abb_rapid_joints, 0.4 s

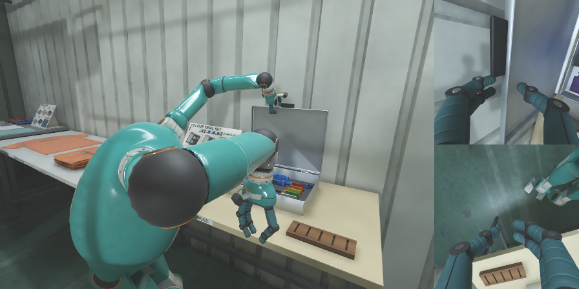R joints 108 103 -75 136 -70 86 112, 329 -297 151, 0 0 -100, -58 82 0, 22, tips 0 -20 145, 12 18 146, -12 19 146. L joints 148 73 -111 86 -110 91 -95, 615 416 402, 50 64 -58, -36 -46 -81, 36, tips 0 27 145, 12 -26 147, -12 -26 146. Torso joints 438. Base. Camera 177 -792 511, 10 96 -25, 100 -10 1
T_ROB_R: MoveAbsJ [107.7,103.0,-75.1,136.3,-70.2,86.5,112.1], vmax, fine, tool0;
T_ROB_R: g_MoveTo 21.5;
T_ROB_R: Set_thumb [0.0,-20.1,145.4];
T_ROB_R: Set_index [11.5,18.3,146.5];
T_ROB_R: Set_middle [-11.5,18.8,146.4];
T_ROB_L: MoveAbsJ [148.2,72.8,-111.2,85.9,-109.7,91.3,-95.1], vmax, fine, tool0;
T_ROB_L: g_MoveTo 35.6;
T_ROB_L: Set_thumb [0.0,26.6,145.4];
T_ROB_L: Set_index [11.5,-26.0,146.7];
T_ROB_L: Set_middle [-11.5,-26.2,146.4];
Set_torso [437.9];
Set_base [0.0,0.0,0.0];

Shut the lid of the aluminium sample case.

T_ROB_R: MoveAbsJ [107.9,103.1,-74.9,136.5,-70.0,86.6,112.2], vmax, fine, tool0;
T_ROB_R: g_MoveTo 21.9;
T_ROB_R: Set_thumb [0.0,-20.2,145.3];
T_ROB_R: Set_index [11.5,18.4,146.4];
T_ROB_R: Set_middle [-11.5,19.2,146.3];
T_ROB_L: MoveAbsJ [146.7,63.1,-110.7,73.9,-103.2,90.8,-97.2], vmax, fine, tool0;
T_ROB_L: g_MoveTo 34.4;
T_ROB_L: Set_thumb [0.0,26.4,145.1];
T_ROB_L: Set_index [11.5,-25.6,146.4];
T_ROB_L: Set_middle [-11.5,-25.2,147.1];
Set_base [0.0,0.1,0.0];
